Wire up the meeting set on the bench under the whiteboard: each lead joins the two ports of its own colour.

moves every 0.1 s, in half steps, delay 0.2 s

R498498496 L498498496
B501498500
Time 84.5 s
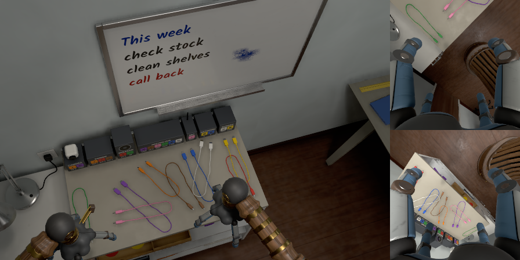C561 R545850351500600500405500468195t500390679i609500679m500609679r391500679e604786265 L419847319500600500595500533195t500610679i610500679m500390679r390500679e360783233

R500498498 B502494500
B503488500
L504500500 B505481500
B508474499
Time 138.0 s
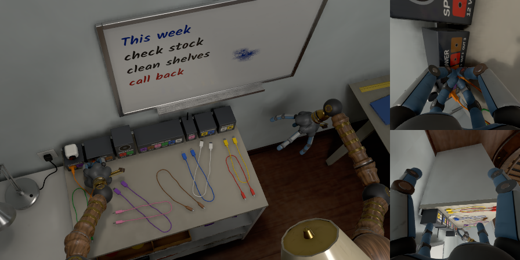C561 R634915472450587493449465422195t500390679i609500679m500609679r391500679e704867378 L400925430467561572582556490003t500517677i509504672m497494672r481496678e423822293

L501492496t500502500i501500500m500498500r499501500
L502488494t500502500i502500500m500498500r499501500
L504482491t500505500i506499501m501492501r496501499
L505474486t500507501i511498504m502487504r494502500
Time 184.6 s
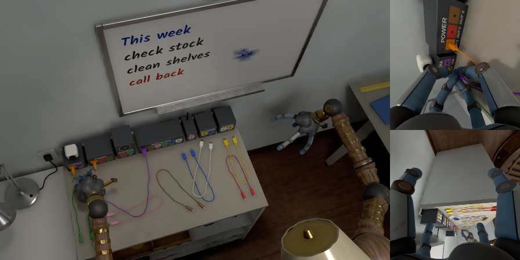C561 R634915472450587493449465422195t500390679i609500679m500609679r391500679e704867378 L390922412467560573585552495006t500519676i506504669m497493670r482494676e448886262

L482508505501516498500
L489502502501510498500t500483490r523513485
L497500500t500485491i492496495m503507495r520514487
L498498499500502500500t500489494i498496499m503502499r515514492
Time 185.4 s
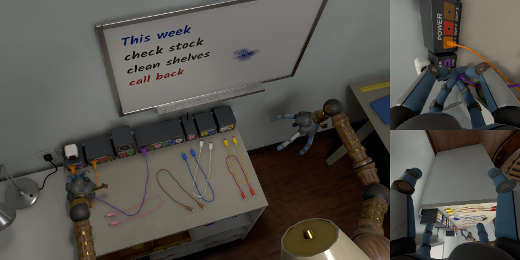C561 R634915472450587493449465422195t500390679i609500679m500609679r391500679e704867378 L386924413476560577585551486008t500520677i508504670m498492670r481494676e442878262

L500498500
L497500515502498494500
L492500529504494488500e491488538
L493500531504492488500t500493497i499499500m501502500r511504495e491488540
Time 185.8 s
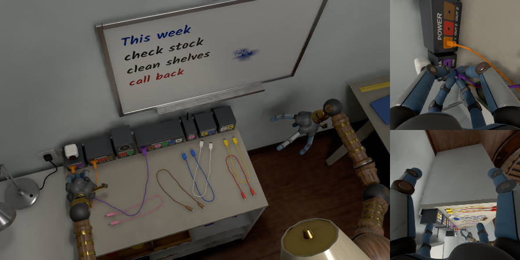C561 R634915472450587493449465422195t500390679i609500679m500609679r391500679e704867378 L386924415477560577586550487014t500521677i511501672m499488673r480496677e441877264

L493500527503494492500t500492496i497499499m501504499r512504494
L496500519502496494500i498499499m501502499r511504494
L498498513501498498500m501502499
L497496508t500490495i495499497m501505497r513506493
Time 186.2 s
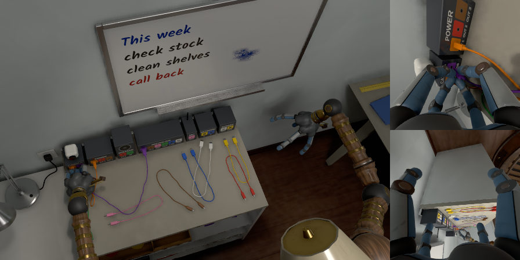C561 R634915472450587493449465422195t500390679i609500679m500609679r391500679e704867378 L384925421478560577590543492013t500521677i511501673m499489673r482494676e440876270

L498496506t500491496i497499498m501504498r511506494
L499498504t500492497i498499500m501502499r509506496
L499498504t500491496i496499498m501505498r513507494
L499498504t500488494i492499496m501508496r516507492
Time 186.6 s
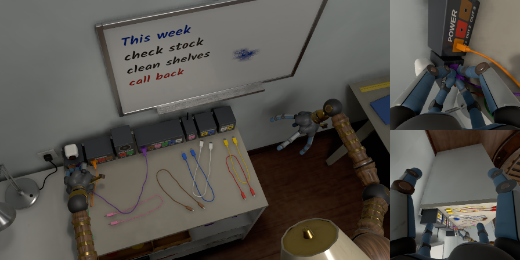C561 R634915472450587493449465422195t500390679i609500679m500609679r391500679e704867378 L384925423478560577590544492011t500520678i510501673m499489673r482493676e440875272

L498500506t500485492i489499493m501511493r519507489
Lt500483491i487498492m501513492r522507487
Lt500482490i485497490m501515490r525507485
Lt500481489i485497490m501517489r526507484
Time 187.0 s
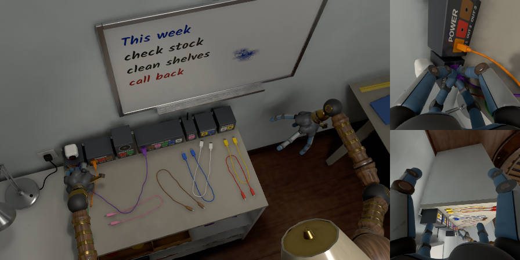C561 R634915472450587493449465422195t500390679i609500679m500609679r391500679e704867378 L383925423478560577590544492009t500519677i506504671m499491672r483492676e440875273

Lm501517488
hold
hold
L502498501502500497500
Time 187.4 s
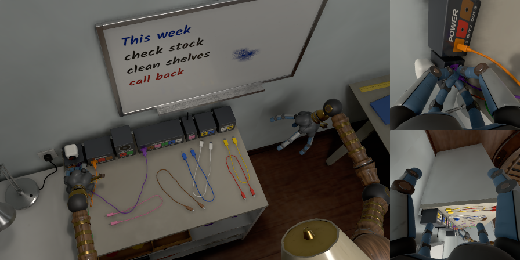C561 R634915472450587493449465422195t500390679i609500679m500609679r391500679e704867378 L383924423477560577590543492009t500519677i503504669m499491672r484492676e440875273

L500498500503496492500
L499500502505496486500
L499500502508496486500
L502500504502498501500
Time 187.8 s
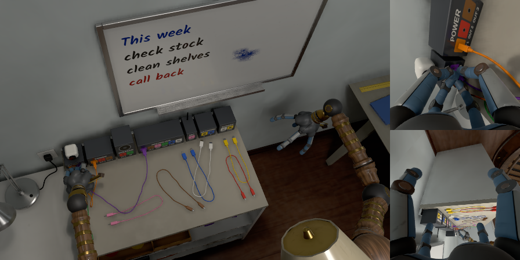C561 R634915472450587493449465422195t500390679i609500679m500609679r391500679e704867378 L383924423480560578593537496009t500519677i503504669m500491673r485491675e440875273

L504502505496500512500e499496509
L501502506499500504500
L498500503503500492500
L498500503503500495500
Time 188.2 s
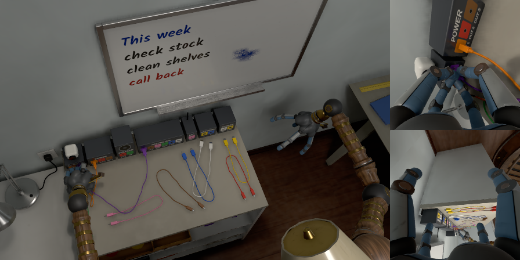C561 R634915472450587493449465422195t500390679i609500679m500609679r391500679e704867378 L383924423477560577592539497008t500519677i502504669m500491672r485491675e440875273

L498500506500502503500
hold
L499500504500500503500
hold
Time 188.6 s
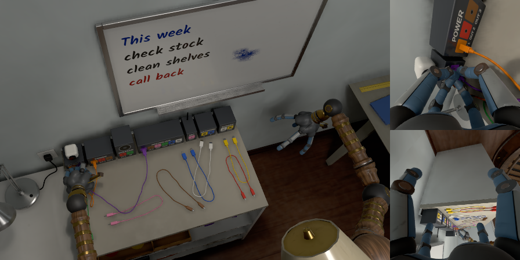C561 R634915472450587493449465422195t500390679i609500679m500609679r391500679e704867378 L383924423479560577593538496008t500519677i502504669m501491672r486491675e440875273

hold
L499500502506500495500
L498502499512500489500
L497504498515500481500
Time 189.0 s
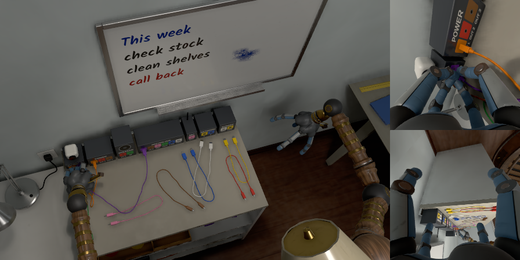C561 R634915472450587493449465422195t500390679i609500679m500609679r391500679e704867378 L383924423480558579593535497008t500519677i502504669m501491672r486490675e440876273

L496504499515500479500
L499502502508500496500e499500504
L502500504499500512500
L501500506499500504500
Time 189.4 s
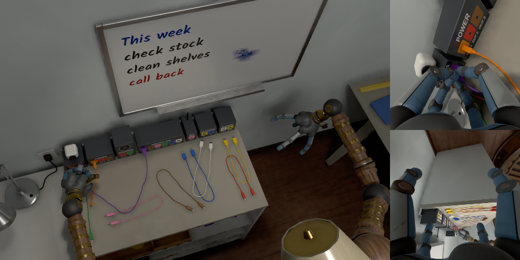C561 R634915472450587494449465422195t500390679i609500679m500609679r391500679e704867378 L383925423485554583596527500008t500519677i502504669m503491672r488489674e441877272

L497500505505500493500
L497500505502500497500
L498500506500500503500
hold
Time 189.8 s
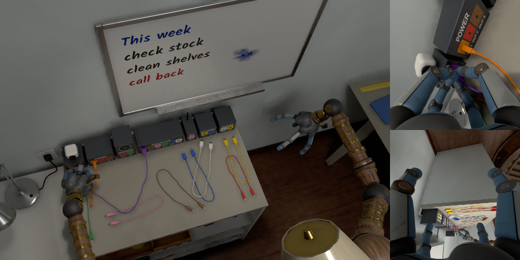C561 R634915472450587493449465422195t500390679i609500679m500609679r391500679e704867379 L383925423485554583596528500008t500519677i502505668m503491672r488489674e441877272

hold
L500500503506498499500
L500500500508496496500
L498500499511496488500
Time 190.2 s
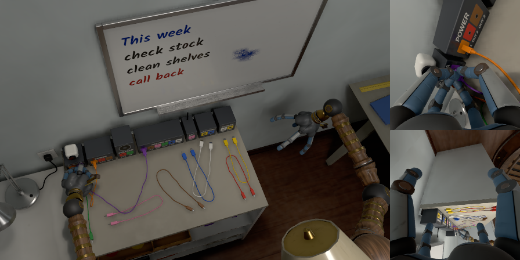C561 R634915472450587493449465422195t500390679i609500679m500609679r391500679e704867379 L383925423484553583596527501008t500519677i502505668m503491672r489489674e442877272

L497500500510498485500e504504508
L500502503506500499500
L502500504498500513500
L500500503498498506500
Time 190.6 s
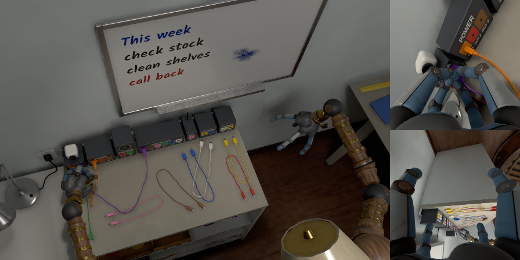C561 R634915472450587493449465422195t500390679i609500679m500609679r391500679e704867378 L383925423485550585597524503008t500519677i502505668m504491672r489489673e443879271

L498500503505498493500e495494511
L497500505503500495500
L498500506500500503500
L499500504
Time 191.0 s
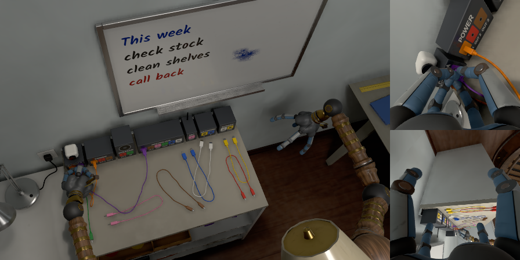C561 R634915472450587493449465422195t500390679i609500679m500609679r391500679e704867379 L383925423485550585597522504008t500519677i501505668m504491672r489489673e442878271

hold
hold
L498500503501500498500
L499498502502500497500t500483490i494495496m496515491r517511489
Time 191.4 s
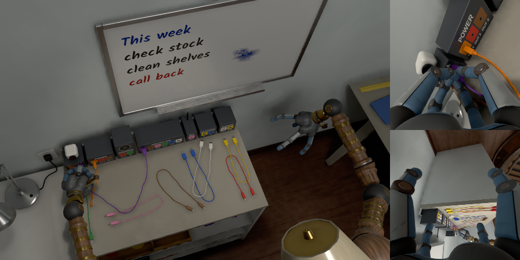C561 R634915472450587493449465422195t500390679i609500679m500609679r391500679e704867379 L383925423485550585597523504008t500519677i501505668m504491672r489489673e442878271

L499498502503500495500t500484491i495495497m496513492r515511490
L499500502503500495500t500485492i497495498m496511493r514511492
L500500503503500495500t500486492i498495499m496510493r513511492
L500500503503500495500m496510494r512511493
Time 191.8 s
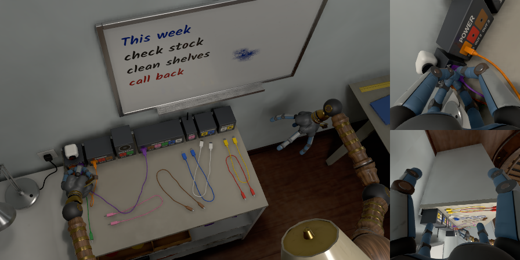C561 R634915472450587493449465422195t500390679i609500679m500609679r391500679e704867379 L383925423486549586598520504008t500519677i501505668m504491672r489489673e442878271

Lt500486493i499495500m496509495
Lt500487493r511511494
hold
hold
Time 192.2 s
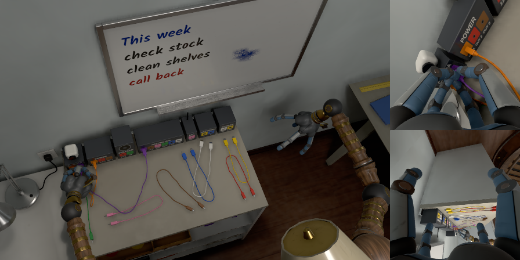C561 R634915472450587493449465422195t500390679i609500679m500609679r391500679e704867379 L383925423488549587598517504009t500519678i502505669m505491673r489489673e442879271

hold
L499500504501500498500
hold
L499500504502500497500
hold
L498502506501500498500
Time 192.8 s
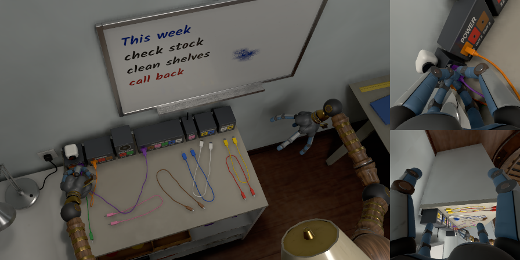C561 R634915472450587493449465422195t500390679i609500679m500609679r391500679e704867379 L383925423489548587599516504009t500519678i502505669m505491673r489489673e442879272

L498502506501500498500
hold
hold
hold
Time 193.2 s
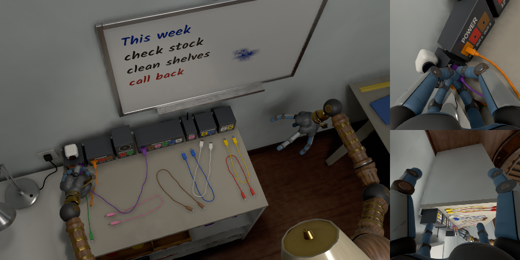C561 R634915472450587493449465422195t500390679i609500679m500609679r391500679e704867379 L383925423489548587599514504009t500519678i502505668m505491673r489489673e442879272

L500500503
L502500501
L502500501
hold
L504500501
hold
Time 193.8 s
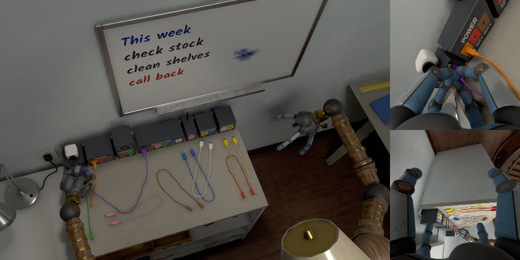C561 R634915472450587493449465422195t500390679i609500679m500609679r391500679e704867378 L383925423489548587599515504009t500519678i502505668m505491673r489489674e442879272

hold
L502498501502500497500
L502500501502500494500
L502500501502500494500
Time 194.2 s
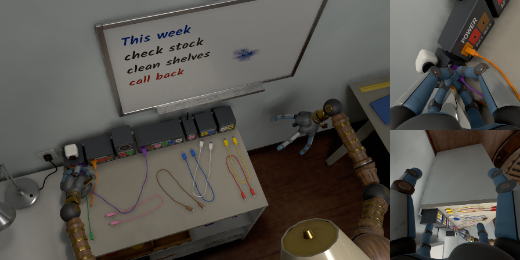C561 R634915472450587493449465422195t500390679i609500679m500609679r391500679e704867378 L383925423489548587599514504009t500519678i502505669m505491673r489489674e443879272

L500500503503500495500
L500500503505500493500
L500500503502500494500
L502500504501500498500
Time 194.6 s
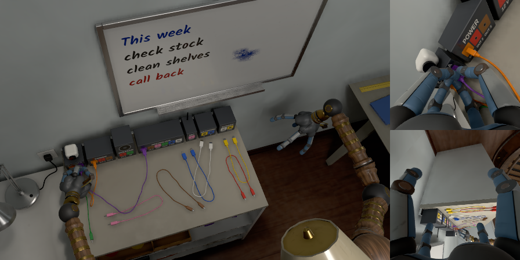C561 R634915472450587493449465422195t500390679i609500679m500609679r391500679e704867378 L383925423491547588599510505009t500519678i502505669m505491673r490489673e443879273

L502500504500500503500
hold
L501500506
hold
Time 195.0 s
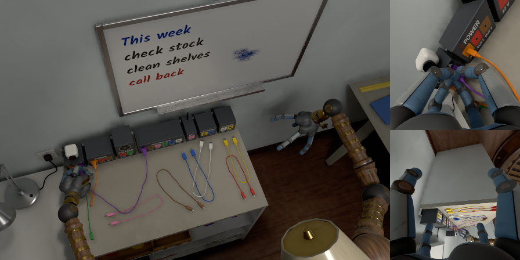C561 R634915472450587493449465422195t500390679i609500679m500609679r391500679e704867378 L383925423491547588599509505009t500519678i502505669m505491673r489489673e443879273

hold
Li499496500m495510494
Lr510505494
Lt500499501i515496510m495494505r494505505
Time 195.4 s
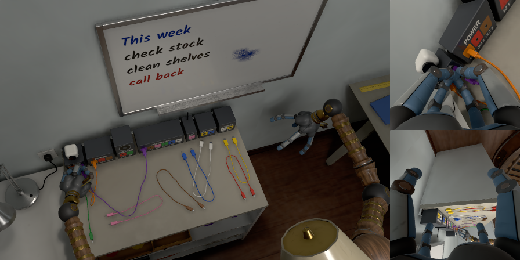C561 R634915472450587493449465422195t500390679i609500679m500609679r391500679e704867378 L383925425492547588599509505008t500517677i502504668m505490674r490495674e443879274

Lt500498499i510496507m495498501r498505501
Lt500492496i502497503m496507496r507504496
L502498497t500501501i508499505m499498501r497501502
Lt500498499i499499499m500505498r503500499
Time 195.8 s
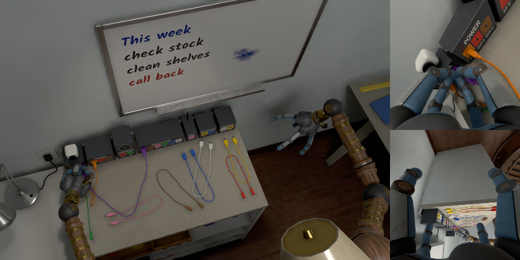C561 R634915472450587494449465422195t500390679i609500679m500609679r391500679e704867378 L383925424492547588599509505010t500516677i510501675m500486677r488500676e443879274

Lt500493496i492499495m500512494r509500495
Lt500501500i502500501m500499500r498500501
Lt500497499i496499498m500504497r503499498
Lt500492496i489499494m500511493r510499494
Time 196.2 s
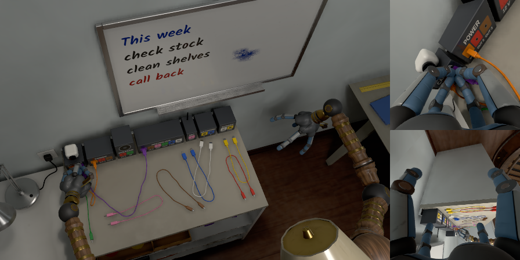C561 R634915472450587493449465422195t500390679i609500679m500609679r391500679e704867378 L383925424492547588599509505008t500515677i511501676m500487676r489500676e443880273

Lt500489494i485499491m500515491r514500491
Lt500491495r513500492
L503494495499500502500i488500493r512500493
L513480485489500509500t500497498i494500497m500507496r506500497
L521470473479500517500t500504501i505500501m500497501r495500502
